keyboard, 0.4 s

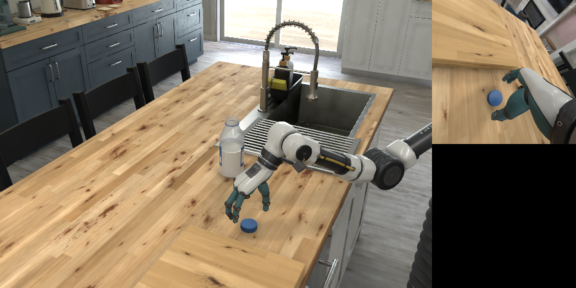R 89 733 968, 1 100 0, -91 1 -42, 84, tips 15 -2 125, 24 96 126, 6 99 125, -10 40 66, -21 39 59. Camera 1710, 0 48 88, 100 1 0

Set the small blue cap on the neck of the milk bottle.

> f29 x24 thumb 0 4 0 index 0 -6 0 middle 0 -11 0
